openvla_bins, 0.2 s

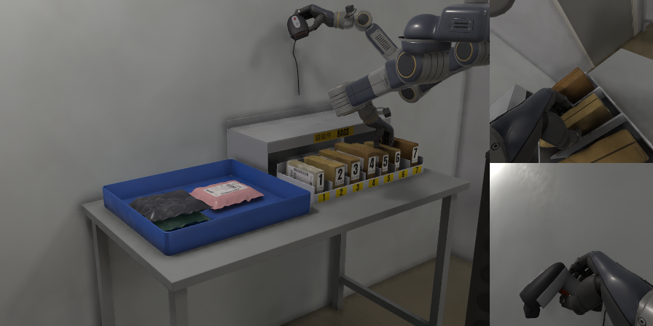R 190 -501 2003, -85 52 8, -49 -84 23, 37, tips 15 17 124, 21 69 125, 4 70 125, -12 69 122, -28 67 109. L 511 -46 2037, 2 96 29, -83 18 -53, 27, tips 15 -25 124, 21 -66 126, 4 -66 125, -13 -67 122, -27 -66 109. Base. Camera 1461, -1 -95 -30

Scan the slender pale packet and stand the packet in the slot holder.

128 128 128 128 128 128 61 128 128 128 128 128 128 128 128 128 128 128 128 128 128 128 128 128 128 128 128 128 68 128 142 131 128 120 130 128 124 129 128 126 128 128 127 128 128 128 128
